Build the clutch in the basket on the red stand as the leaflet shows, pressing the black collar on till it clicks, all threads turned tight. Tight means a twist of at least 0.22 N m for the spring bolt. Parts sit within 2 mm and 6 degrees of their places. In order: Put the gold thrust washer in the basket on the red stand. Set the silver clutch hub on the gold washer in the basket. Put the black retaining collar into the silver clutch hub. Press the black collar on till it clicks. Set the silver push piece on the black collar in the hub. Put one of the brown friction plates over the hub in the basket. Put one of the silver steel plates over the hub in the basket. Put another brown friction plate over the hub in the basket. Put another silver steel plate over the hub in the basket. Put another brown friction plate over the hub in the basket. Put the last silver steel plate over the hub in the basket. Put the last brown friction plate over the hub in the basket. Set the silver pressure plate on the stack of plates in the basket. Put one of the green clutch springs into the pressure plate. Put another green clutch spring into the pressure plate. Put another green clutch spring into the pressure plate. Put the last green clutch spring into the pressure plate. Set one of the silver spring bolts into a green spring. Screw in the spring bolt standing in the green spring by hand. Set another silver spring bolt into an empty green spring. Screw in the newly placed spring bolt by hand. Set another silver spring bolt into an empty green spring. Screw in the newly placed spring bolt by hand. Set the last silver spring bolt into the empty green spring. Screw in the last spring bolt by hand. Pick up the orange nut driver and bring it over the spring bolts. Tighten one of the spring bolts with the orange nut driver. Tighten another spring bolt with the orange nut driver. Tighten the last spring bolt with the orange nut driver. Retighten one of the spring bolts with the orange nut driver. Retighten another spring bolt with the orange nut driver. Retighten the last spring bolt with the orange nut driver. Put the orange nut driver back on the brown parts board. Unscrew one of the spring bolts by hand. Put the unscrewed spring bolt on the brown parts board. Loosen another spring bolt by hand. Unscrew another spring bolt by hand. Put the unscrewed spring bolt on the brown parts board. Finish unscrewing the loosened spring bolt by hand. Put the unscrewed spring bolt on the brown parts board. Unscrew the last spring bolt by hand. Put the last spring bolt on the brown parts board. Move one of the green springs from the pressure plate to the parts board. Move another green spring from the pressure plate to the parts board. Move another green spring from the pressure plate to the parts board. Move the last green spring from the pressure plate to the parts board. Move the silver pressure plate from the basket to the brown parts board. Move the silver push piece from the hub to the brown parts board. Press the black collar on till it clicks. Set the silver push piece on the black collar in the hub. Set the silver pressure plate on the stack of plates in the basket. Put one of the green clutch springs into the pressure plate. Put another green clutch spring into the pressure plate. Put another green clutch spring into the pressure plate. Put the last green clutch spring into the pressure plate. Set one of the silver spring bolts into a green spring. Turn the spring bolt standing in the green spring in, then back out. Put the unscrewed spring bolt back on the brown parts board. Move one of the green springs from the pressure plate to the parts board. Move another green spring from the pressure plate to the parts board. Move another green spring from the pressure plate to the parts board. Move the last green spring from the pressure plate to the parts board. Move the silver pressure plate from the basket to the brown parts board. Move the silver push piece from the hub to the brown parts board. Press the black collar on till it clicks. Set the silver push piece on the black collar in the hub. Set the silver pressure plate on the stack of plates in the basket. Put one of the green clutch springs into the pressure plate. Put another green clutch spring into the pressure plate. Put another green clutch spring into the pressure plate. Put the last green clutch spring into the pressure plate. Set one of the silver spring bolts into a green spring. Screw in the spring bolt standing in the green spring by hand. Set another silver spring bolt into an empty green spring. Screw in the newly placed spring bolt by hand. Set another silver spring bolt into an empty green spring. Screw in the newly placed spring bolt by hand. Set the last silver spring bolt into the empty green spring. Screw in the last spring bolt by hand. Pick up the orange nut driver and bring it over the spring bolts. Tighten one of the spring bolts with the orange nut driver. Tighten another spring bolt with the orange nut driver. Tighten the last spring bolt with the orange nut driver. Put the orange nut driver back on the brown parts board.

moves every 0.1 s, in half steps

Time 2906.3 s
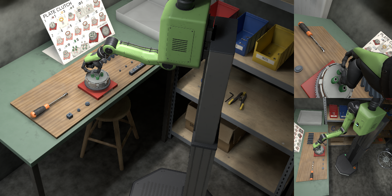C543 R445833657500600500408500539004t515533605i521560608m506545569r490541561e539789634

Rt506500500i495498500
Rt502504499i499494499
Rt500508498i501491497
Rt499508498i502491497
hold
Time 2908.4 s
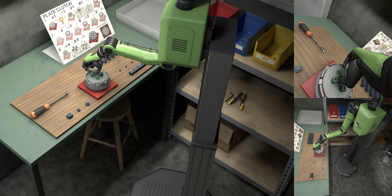C543 R445833657500600500408500539003t519533606i518559608m506545569r490541561e539789634

Rt501506498i501492498
Rt500508498i501490498
Rt498507498i501492498
Ri501492497
Rt498508496i502492496
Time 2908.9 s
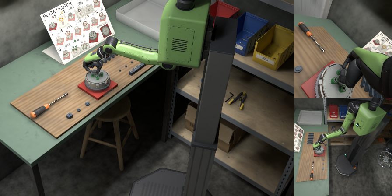C543 R445833657500600500408500539000t518535607i518556609m506544569r490541561e539789634

Rt498508496
Rt498508496i503492496
Rt497509496
Ri501491495
Rt499509496
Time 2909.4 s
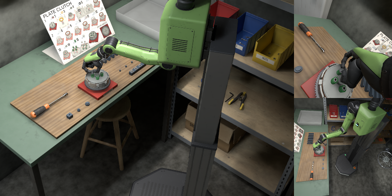C543 R445833657500600500408500539000t513536606i524554609m506545569r490541561e539789634

Rt501509497
Rt497501499i502499499
Rt495499499i503502499
Rt496498499i503502499
Rt501497500i500504500
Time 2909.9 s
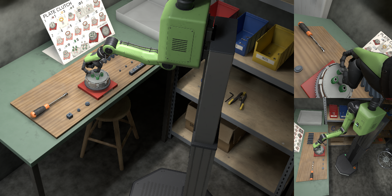C543 R445833657500600500408500539000t508536605i527556608m506545569r490541561e539789634

Rt507497500i496504500
Rt510497500i492504500
Rt509499500i493502500
Rt505501500i496498500
Rt502505499i500493499
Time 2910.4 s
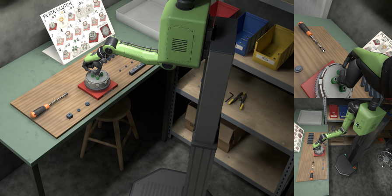C543 R445833657500600500408500539003t519534606i519558608m506544569r490541561e539789634

Rt500508498i501490498
Rt498507498i501492497
Ri501492497
Rt498507497
Rt498508496i502492496
Rt498508496
Rt498508496i503492496
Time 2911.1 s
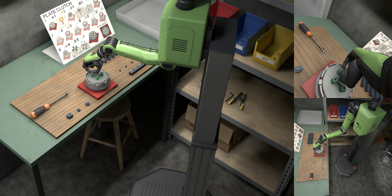C543 R445833657500600500408500539000t517535607i519556609m506544569r490541561e539789634

Rt498509496i502491496
hold
Rt499509497i499491496
Rt496502499i502498499
Rt494500499i503501499
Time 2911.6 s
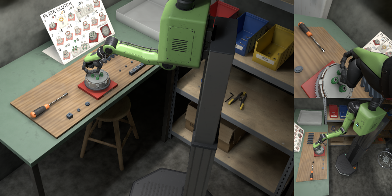C543 R445833657500600500408500539000t513536607i525553609m506545569r490541561e539789634

Rt495499499i503503499
Rt499498500i501504500
Rt504497500i497504500
Rt509497500i493504500
Rt510497500i492503500
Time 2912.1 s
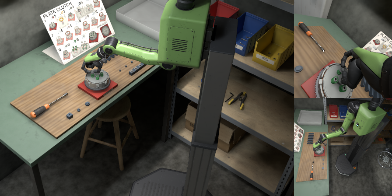C543 R445833657500600500408500539003t513534606i524559608m506545569r490541561e539789634

Rt507500500i495500500
Rt503503499i498495499
Rt500507498i500491498
Rt499508497i501490497
Rt498507498
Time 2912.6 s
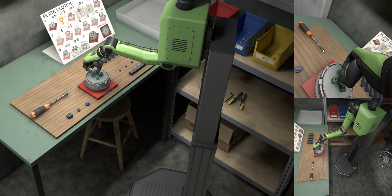C543 R445833657500600500408500539001t519534606i518556608m506544569r490541561e539789634

Rt498507497
Rt498508497i502492496
Rt498508496
Rt498508496i503492496
Rt498509496i502491496
Rt498509496
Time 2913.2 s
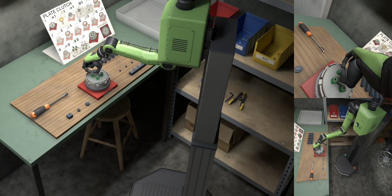C543 R445833657500600500408500539000t516535607i522555609m506545569r490541561e539789634

hold
Rt499509496
Rt495501499i503499499
Rt494500499i505501499
Rt496498499i504502499
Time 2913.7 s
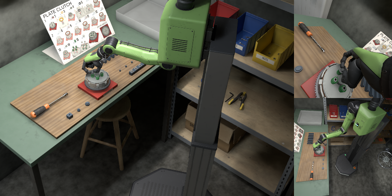C543 R445833657500600500408500539000t510537606i526554608m506545569r490541561e539789634

Rt502497500i499504500
Rt507497500i494505500
Rt510497500i491504500
Rt508499500i493501500
Rt504502499i497496499
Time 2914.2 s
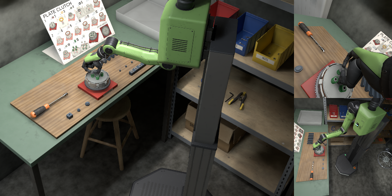C543 R445833657500600500408500539004t518533606i519560608m506545569r490541561e539789634

Rt501506498i500492498
Rt500508498i501490497
Rt499507498
Ri502492497
Rt499507497
